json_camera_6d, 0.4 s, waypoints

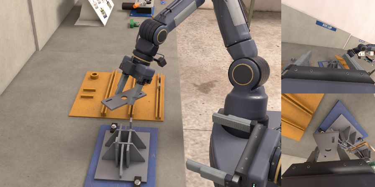R -50 10 1077, -40 89 20, 63 43 -65, 58. L 124 90 631, -84 -24 48, 51 -66 56, 110. Base. Camera 736, 2 -84 -54
{"right": {"position": [-0.050, 0.010, 1.077], "rotation": [0.666, 0.134, 0.734, 0.630, 0.426, -0.649], "gripper": 0.058}, "left": {"position": [0.124, 0.090, 0.631], "rotation": [-0.184, -0.715, -0.674, 0.509, -0.656, 0.558], "gripper": 0.110}, "base": [0.000, 0.000, 0.000]}

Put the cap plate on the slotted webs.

{"right": {"position": [-0.047, 0.046, 1.025], "rotation": [0.366, 0.007, 0.931, 0.903, 0.241, -0.357], "gripper": 0.048}, "left": {"position": [0.124, 0.090, 0.631], "rotation": [-0.183, -0.716, -0.674, 0.509, -0.656, 0.558], "gripper": 0.110}, "base": [0.000, 0.000, 0.000]}
